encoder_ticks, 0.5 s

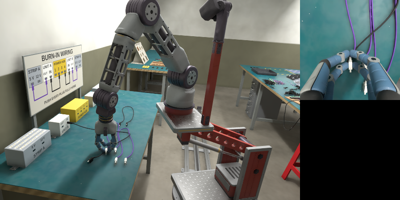R joints -30 40 118 -17 28 -129, 694 199 23, -1 -17 -99, -100 9 0, 0, tips 18 -7 146, 18 6 146, -18 11 148, -18 -10 147. Torso joints 409. Base. Camera 728 1077 570, -23 -91 -34, -97 23 6
1705,2508,3391,1854,2370,580,0,18,-7,146,18,6,146,-18,11,148,-18,-10,147,409,0,0,2048

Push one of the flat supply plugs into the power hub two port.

1739,2518,3260,1908,2497,583,1,18,-1,142,18,-3,141,-18,-4,140,-18,5,140,409,0,0,2048
